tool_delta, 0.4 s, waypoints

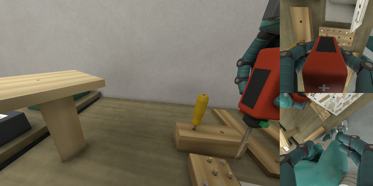R 262 -170 -89, -23 94 24, 61 33 -72, 49, tips 0 -34 146, 12 32 146, -12 33 147. L 208 60 151, 1 100 0, -18 0 -98, 35, tips 0 26 144, 12 -26 146, -12 -26 146. Base. Head 36 22. Camera 1069, 0 38 93, 100 0 0

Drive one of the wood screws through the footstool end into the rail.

R501500499499500500500t500500500i500499500m500500500 L472581508499499502485t500454472i500538483m500538482 B500500500
